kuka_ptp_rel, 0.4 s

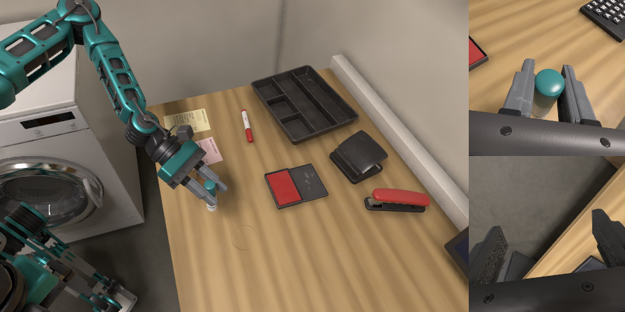R joints 101 4 -84 86 -80 97 -97, 406 58 256, 0 0 -100, 0 100 0, 94. L joints 52 96 -78 125 10 -26 -100, 461 390 153, 86 -6 -50, -7 -100 0, 28. Torso joints 137. Camera 676 112 731, -31 53 -79, 88 48 -3

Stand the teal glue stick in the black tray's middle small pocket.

R: PTP_REL {A1 0.05, A2 -0.01, A3 0.04, A4 -0.04, A5 0.04, A6 0.05, A7 -0.02}
L: PTP_REL {A1 4.02, A2 4.78, A3 -4.37, A4 -6.60, A5 -0.56, A6 -1.19, A7 6.99}
L: GRIP(22.6)
